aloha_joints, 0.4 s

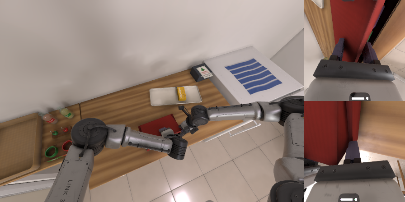R joints 52 67 -92 124 67 -56 47, 325 -265 81, -4 28 -96, 18 -94 -28, 0. L joints 72 -12 -117 101 40 -90 34, 339 -147 107, 53 0 -85, -85 1 -53, 51. Torso joints 512. Base. Camera 221 -25 764, 45 -19 -87, -38 -92 0
[1.254, -0.204, -2.036, 1.766, 0.695, -1.570, 0.596, 0.54, 0.907, 1.170, -1.605, 2.157, 1.168, -0.976, 0.823, 0.00, 0.512, 0.000, 0.000, 0.000]

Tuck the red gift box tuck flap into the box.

[1.231, -0.148, -1.950, 1.738, 0.852, -1.472, 0.478, 0.62, 0.979, 1.309, -1.550, 2.233, 1.309, -1.044, 0.719, 0.00, 0.511, 0.000, 0.000, 0.000]
